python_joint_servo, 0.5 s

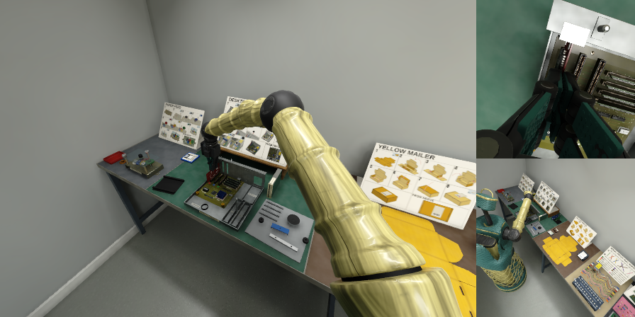R joints 110 1 31 58 -35 -59 69, 953 -15 106, 1 0 -100, -63 -78 -1, 1. Torso joints 721. Base. Head -10 35. Camera 136 -15 727, 81 -14 -57, -17 -98 0
arm.servo_j([1.914, 0.016, 0.540, 1.017, -0.602, -1.033, 1.201])
arm.gripper.move(0.001)
torso.move(0.721)
base.move(0.000, 0.000, 0.000)
head.move(-0.174, 0.612)

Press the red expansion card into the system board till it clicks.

arm.servo_j([1.871, 0.006, 0.530, 0.985, -0.601, -1.021, 1.191])
arm.gripper.move(0.000)
torso.move(0.720)
head.move(-0.172, 0.611)
